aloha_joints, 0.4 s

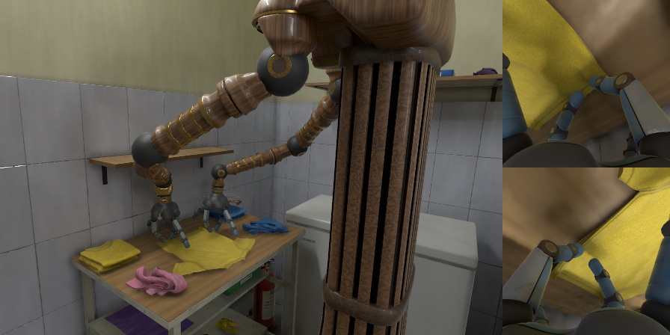R joints 43 57 -106 88 57 -70 -32, 652 -133 41, 4 9 -99, 6 99 10, 20, tips 0 -20 179, 146 0 158, 0 20 179, -146 0 157. L joints 23 61 -101 64 -112 62 134, 756 67 33, 6 -9 -99, 8 99 -9, 20, tips 0 20 179, 146 0 158, 0 -20 179, -146 0 157. Torso joints 527. Base. Camera -284 890 592, 57 -81 -17, -82 -58 3
[0.393, 1.071, -1.769, 1.117, -1.949, 1.086, 2.340, 0.10, 0.000, 0.020, 0.179, 0.146, 0.000, 0.158, 0.000, -0.020, 0.179, -0.146, 0.000, 0.157, 0.742, 0.992, -1.849, 1.535, 0.998, -1.215, -0.559, 0.10, 0.000, -0.020, 0.179, 0.146, 0.000, 0.158, 0.000, 0.020, 0.179, -0.146, 0.000, 0.157, 0.527, 0.000, 0.000, 0.000]

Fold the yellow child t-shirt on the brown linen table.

[0.402, 1.068, -1.768, 1.120, -1.943, 1.081, 2.322, 0.10, 0.000, 0.020, 0.179, 0.146, 0.000, 0.157, 0.000, -0.020, 0.179, -0.146, 0.000, 0.158, 0.660, 0.990, -1.792, 1.418, 1.026, -1.195, -0.612, 0.10, 0.000, -0.020, 0.179, 0.146, 0.000, 0.158, 0.000, 0.019, 0.179, -0.146, 0.000, 0.157, 0.527, 0.000, 0.000, 0.000]
